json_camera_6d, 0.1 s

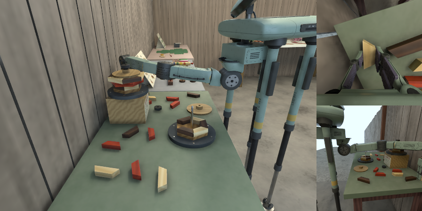R -218 -91 1438, 3 91 42, 95 11 -31, 29. Base. Camera 531, -4 -91 -42
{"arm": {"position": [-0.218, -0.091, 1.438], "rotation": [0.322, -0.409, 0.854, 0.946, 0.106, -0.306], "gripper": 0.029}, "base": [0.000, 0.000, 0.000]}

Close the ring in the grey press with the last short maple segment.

{"arm": {"position": [-0.218, -0.098, 1.434], "rotation": [0.322, -0.408, 0.854, 0.946, 0.106, -0.306], "gripper": 0.021}, "base": [0.000, 0.000, 0.000]}
